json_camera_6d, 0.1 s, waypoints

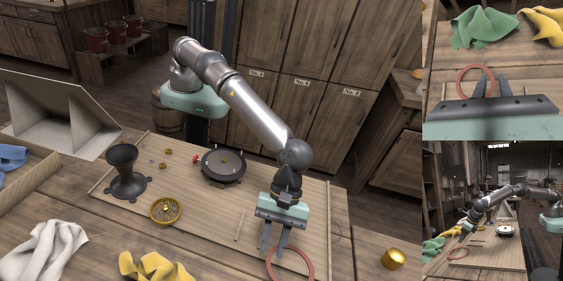R 140 251 578, -20 97 12, -95 -22 21, 27. Camera 610, 6 -78 -62
{"arm": {"position": [0.140, 0.251, 0.578], "rotation": [-0.233, 0.071, -0.970, -0.952, -0.218, 0.213], "gripper": 0.027}}

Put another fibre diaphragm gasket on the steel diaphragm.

{"arm": {"position": [0.141, 0.260, 0.580], "rotation": [-0.209, 0.067, -0.976, -0.957, -0.219, 0.190], "gripper": 0.027}}
